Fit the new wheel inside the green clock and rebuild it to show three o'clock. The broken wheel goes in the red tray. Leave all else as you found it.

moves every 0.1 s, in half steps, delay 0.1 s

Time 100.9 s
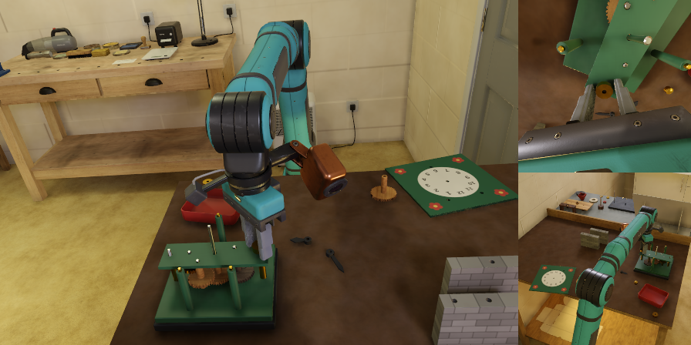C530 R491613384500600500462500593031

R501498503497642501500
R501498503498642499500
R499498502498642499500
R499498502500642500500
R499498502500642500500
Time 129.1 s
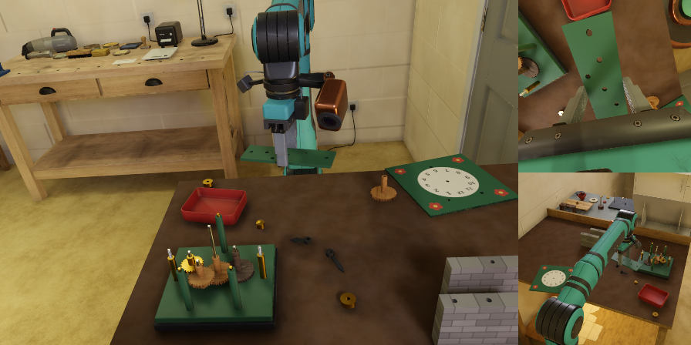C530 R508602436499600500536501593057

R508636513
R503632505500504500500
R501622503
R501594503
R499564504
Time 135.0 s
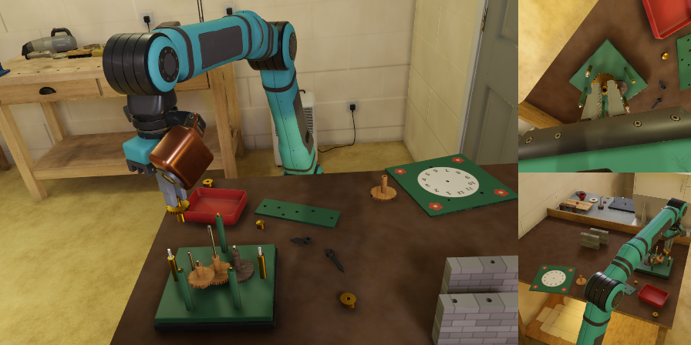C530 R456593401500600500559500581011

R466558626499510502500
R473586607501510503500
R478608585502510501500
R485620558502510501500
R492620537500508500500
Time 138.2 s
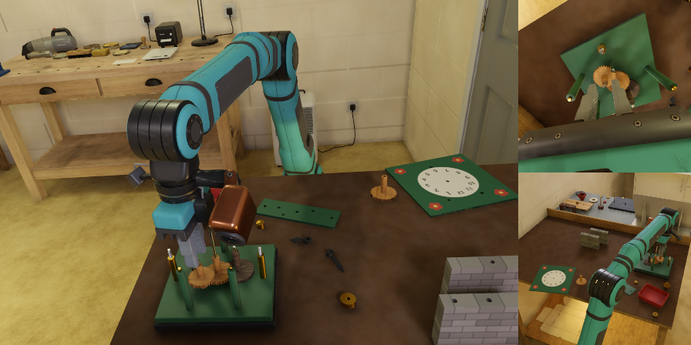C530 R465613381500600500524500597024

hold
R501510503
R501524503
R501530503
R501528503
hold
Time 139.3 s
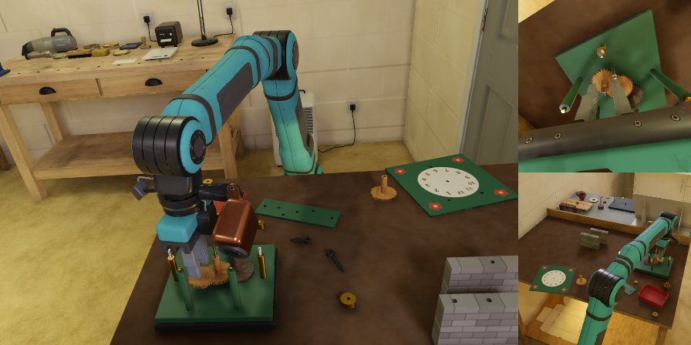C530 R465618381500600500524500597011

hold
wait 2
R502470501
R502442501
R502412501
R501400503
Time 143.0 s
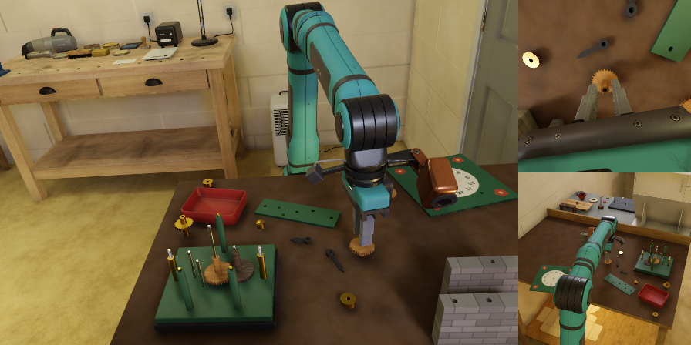C530 R538626401500600500487500599023

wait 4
R497498503
hold
hold
R497496501
hold
hold
R499470502500502500500
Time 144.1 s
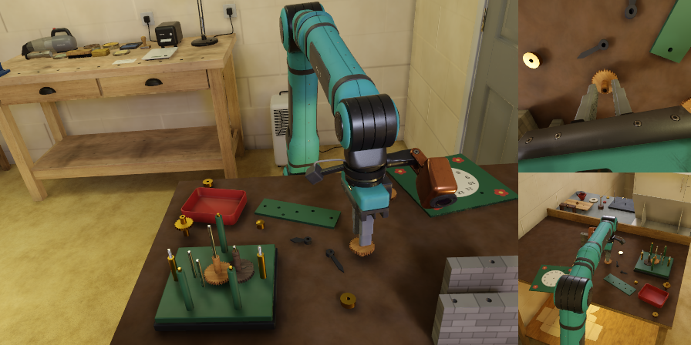C530 R538626401500600500487500599023

R497438501500504500500
R491402501500508500500
R479382499500510500500
R464374494500514500500
R447378489500516500500
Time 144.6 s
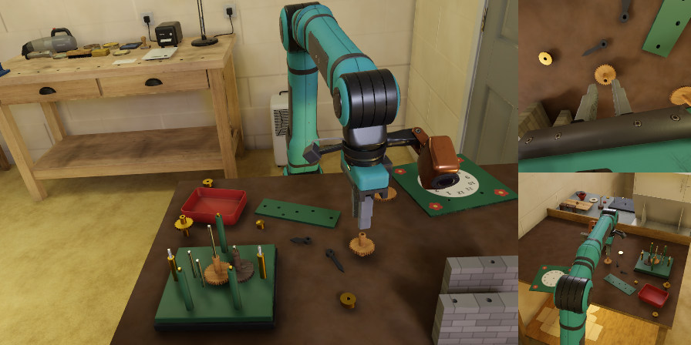C530 R536611401500600500491500600023

R425392483500518500500
R406408479500518500500
R388428475500518500500
R378446474500516500500
R370468471500514500500
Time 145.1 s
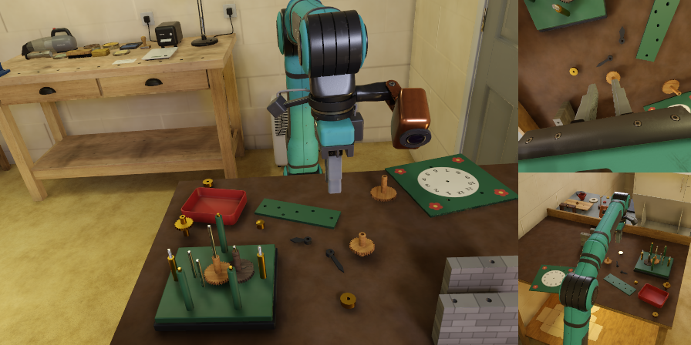C530 R519591397500600500504500600023

R367482470499514502500
R367492470499514502500
R367496470499514502500
R367500470499512502500
R370506471499512502500
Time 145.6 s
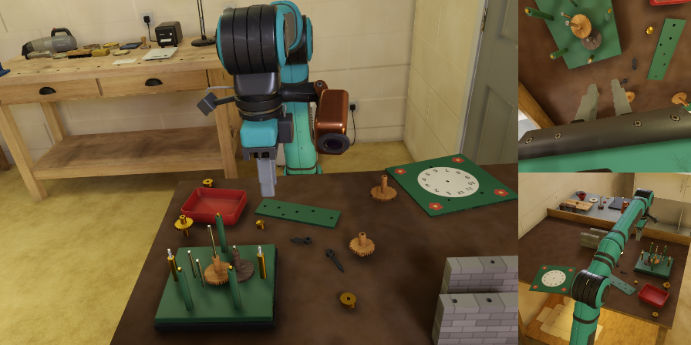C530 R492588390500600500514500599023

R386528475499514502500
R410554480500514500500
R442588489500512500500
R470610496
R491608501499504502500
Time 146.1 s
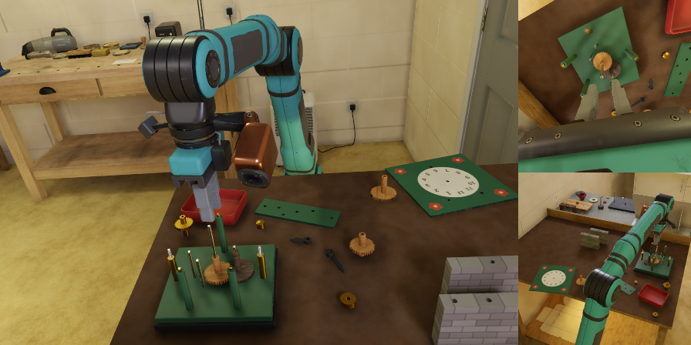C530 R471601385501600500523500597023

R499590502
R501556503
hold
R501506503
hold
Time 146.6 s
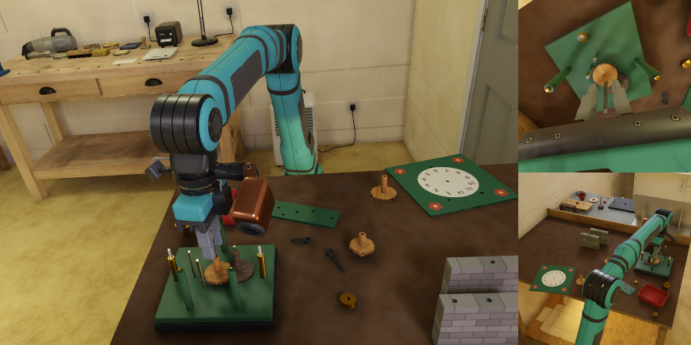C530 R471613385500600500524500597023

hold
hold
hold
R502498501
hold
R504498501
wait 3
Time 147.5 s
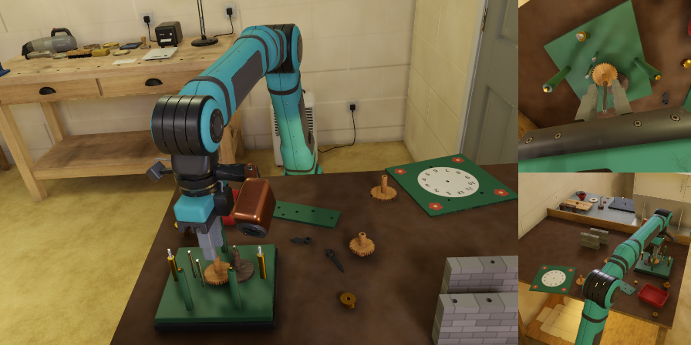C530 R472613385500600500524500597023

R499510502
R499522502
R499530502
R501526503
R501516503
hold
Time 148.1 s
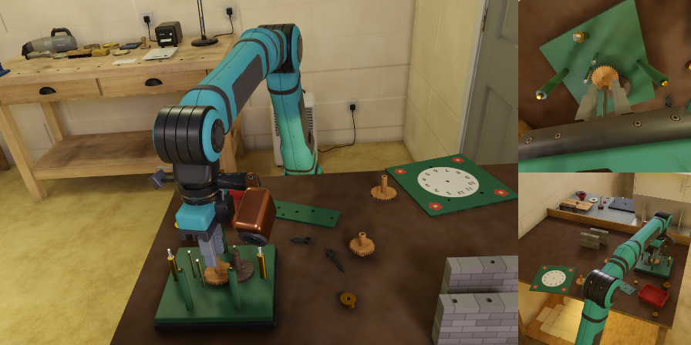C530 R471618385500600500524500597023

hold
R502498501500500500476
hold
hold
hold
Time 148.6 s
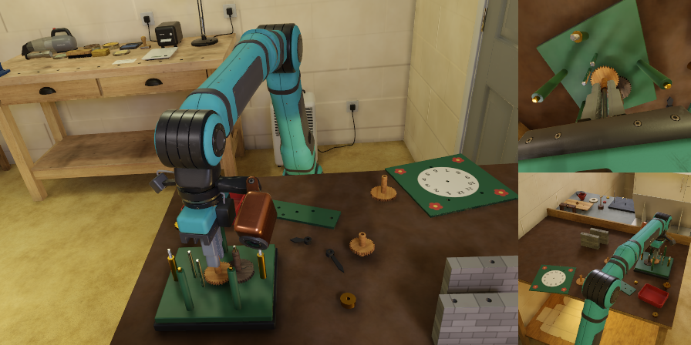C530 R472618385500600500524500597011

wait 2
R499468502
R499438502
R501408503
R501396503
R502392501
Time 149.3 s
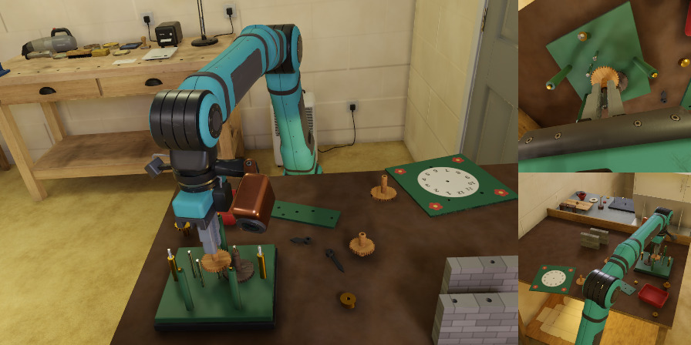C530 R472607385500600500524500597010

R502392501
R499392502
R504394501
R516400501500496500500
R536414499500494500500
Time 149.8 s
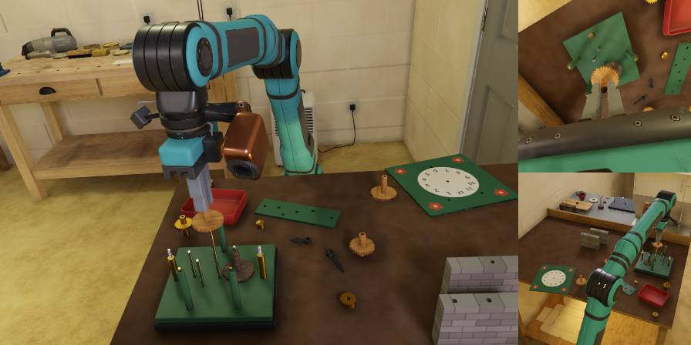C530 R472585385500600500523500597010

R570442498500490500500
R604468497500490500500
R630486497500488500500
R641496495500488500500
R644504493500488500500
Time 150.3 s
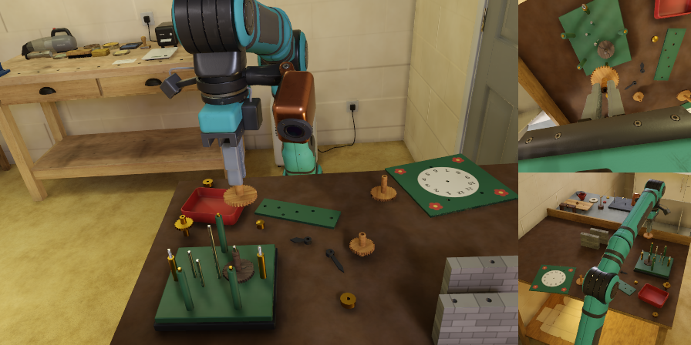C530 R492578384499600500516500599010

R644512493501488498500
R641522495501486498500
R637534495499484497500
R628552494498484499500
R620570496498484499500
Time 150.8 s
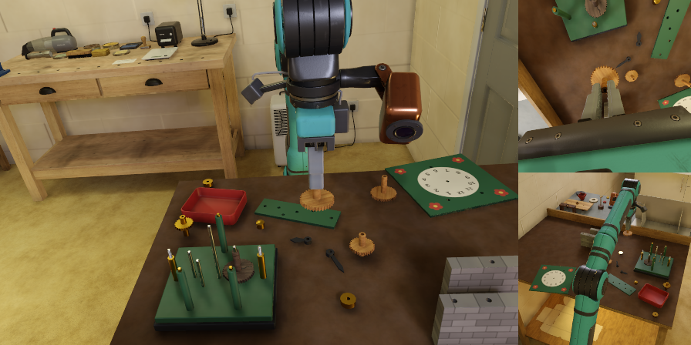C530 R521584382500600500506500600010

R604590497500484500500
R587606498501484498500
R568620499501484498500
R551626500499486497500
R533628503498486499500
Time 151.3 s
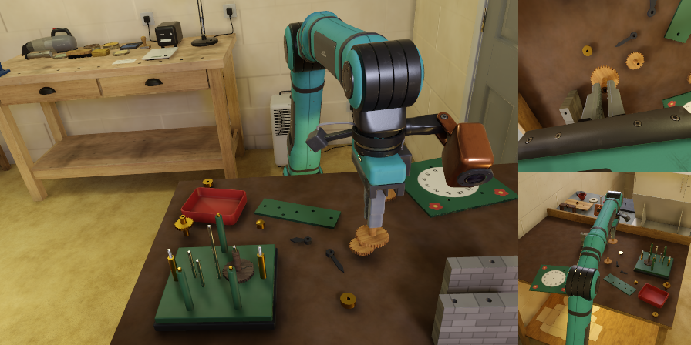C530 R539606381500600500495500600010

R520620503498488499500
R509596503
R503568503501494498500
R499536502
R497516501500498500513
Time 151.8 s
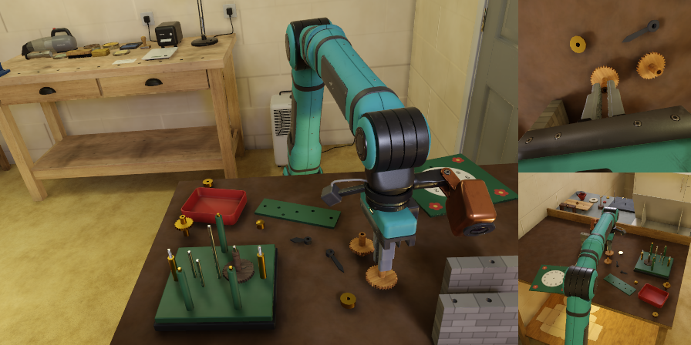C530 R542625381500600500488500599010

hold
hold
hold
R499496502
hold
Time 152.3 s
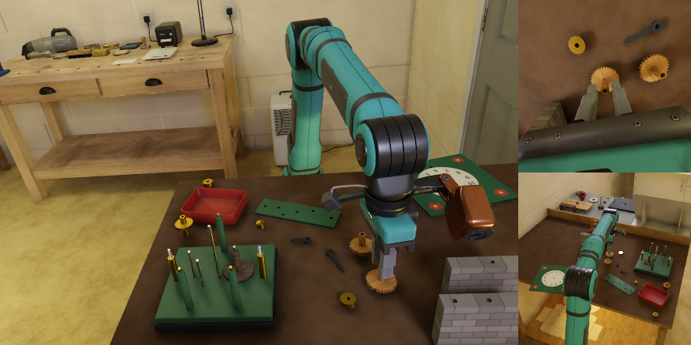C530 R542626381500600500488500599023

hold
hold
hold
R495496503
hold
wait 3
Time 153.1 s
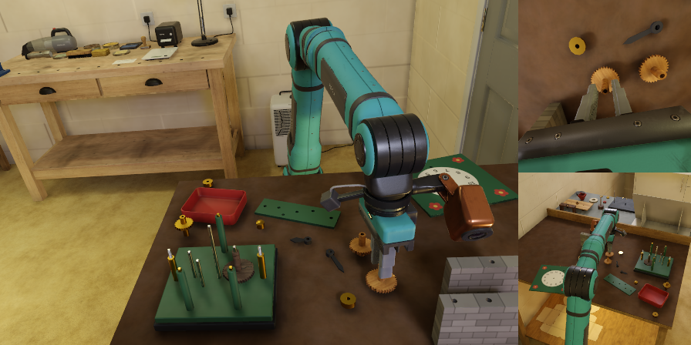C530 R541626381500600500488500599023

R497468503500502500500
R492438504500506500500
R477406505500512500500
R455396508500516500500
R422410512500518500500
R394432515500520500500
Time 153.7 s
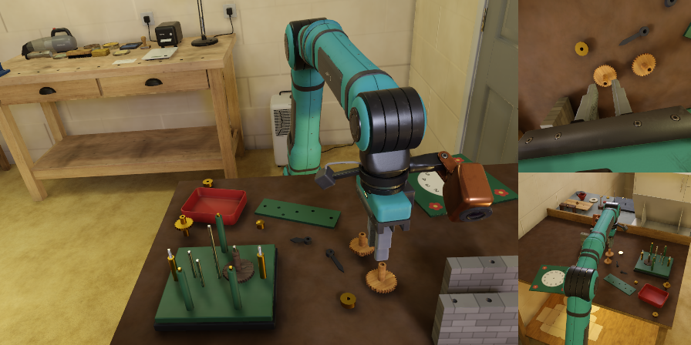C530 R537612382500600500495500600023

R372462516500520500500
R366482516500518500500
R363494518500516500500
R361496517500516500500
R361496517500516500500
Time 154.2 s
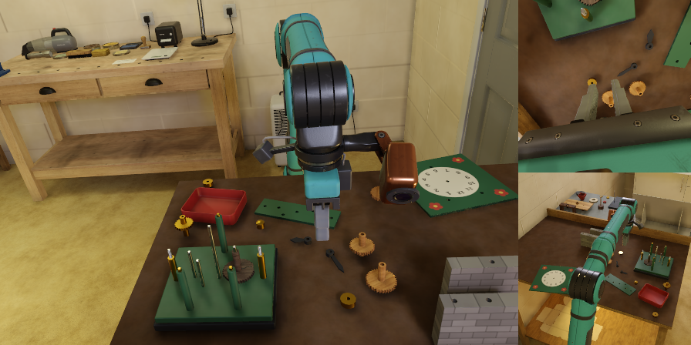C530 R511606384500600500508500600023

R363498518500516500500
R370504518499516502500
R380514517499516502500
R411530513499514502500
R444544509499512502500
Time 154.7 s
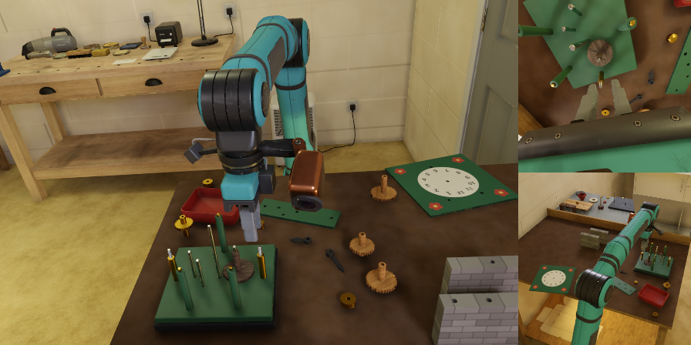C530 R484607388501600500519500598023

R477538505
hold
hold
R501498503500500500500
hold
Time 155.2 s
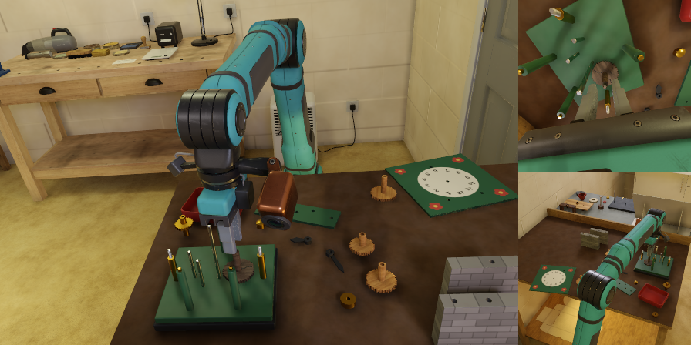C530 R480613388500600500524500597023

hold
R500510500
R502522501
R502530501
R501526503
R501516503
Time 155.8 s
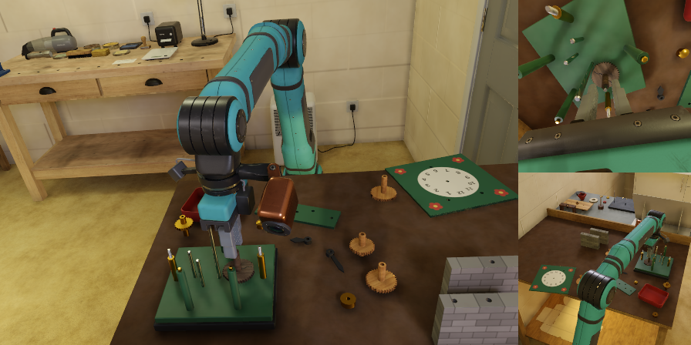C530 R480617388500600500524500597023

hold
hold
R499498502500500500476
hold
hold
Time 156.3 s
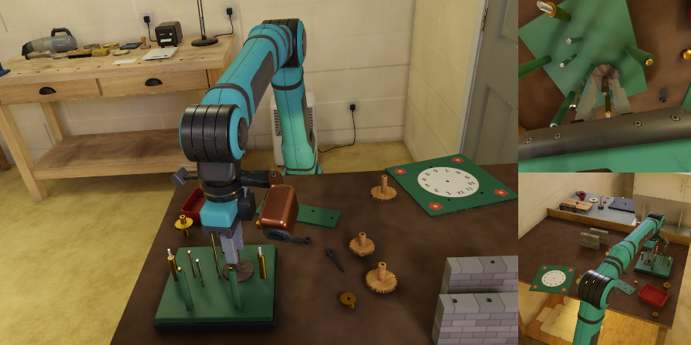C530 R480618388500600500524500597011

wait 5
R502498501
hold
hold
R502472501
R502444501
R502416501
R501404503
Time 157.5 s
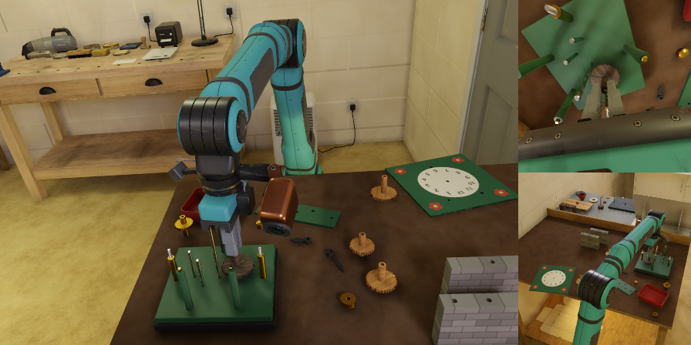C530 R480610388500600500524500597010

R501398503
R500398506500502500500
R495404521500504500500
R487416544500506500500
R478440577500506500500
